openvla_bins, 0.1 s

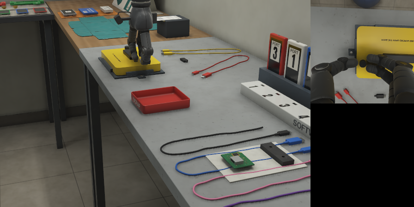R -43 -133 1364, 0 93 37, -30 -35 88, 20, tips 0 -22 159, 15 20 160, -15 21 160. Base. Camera 1278, -1 -93 -37

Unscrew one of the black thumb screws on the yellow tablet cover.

128 128 129 127 162 141 33 128 128 128 128 128 128 128 128 128 128 128 128
